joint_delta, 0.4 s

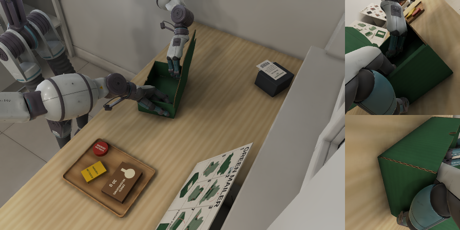R joints 52 43 -85 101 5 -26 -25, 650 -61 35, 85 -6 -52, -9 96 -26, 5, tips 18 50 153, 29 77 153, 6 74 153. L joints 44 51 -65 92 102 -36 -75, 604 172 31, 23 -18 -96, -13 97 -22, 4, tips 20 -49 150, 29 -73 153, 6 -74 154. Torso joints 566. Base. Camera 945 -738 928, -23 59 -78, 92 39 2

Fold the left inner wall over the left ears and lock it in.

R463493532489435506509495t506524491i500490497m500497499 L614468387543194395808496t505480492i500511496m500509496 T498 B500500500
